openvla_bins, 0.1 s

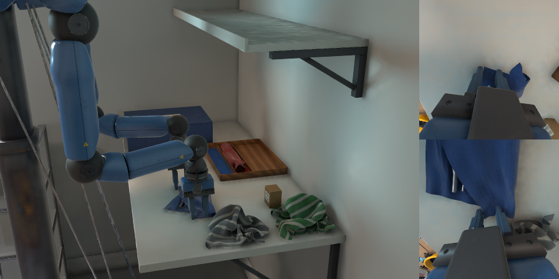R -33 232 1367, 4 93 36, 97 -12 20, 30. L -99 162 1556, 4 93 36, 97 -11 20, 30. Base. Camera 709, -1 -94 -35

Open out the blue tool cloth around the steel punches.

128 128 128 128 128 128 82 128 128 128 128 128 128 82 128 128 128
